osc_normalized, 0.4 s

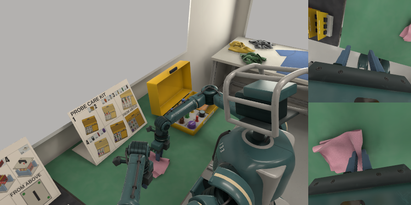R 449 -31 814, 1 11 -99, 8 -99 -11, 13. L 322 271 972, 1 0 -100, 9 -100 0, 49. Base. Camera -57 705 1753, 49 -67 -56, -81 -59 0

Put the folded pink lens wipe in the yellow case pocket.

[0.001, 0.003, 0.027, -0.043, -0.006, -0.001, 0.87, 0.000, 0.000, 0.000, 0.000, 0.000, 0.000, 0.11, 0.000, 0.000, 0.000]
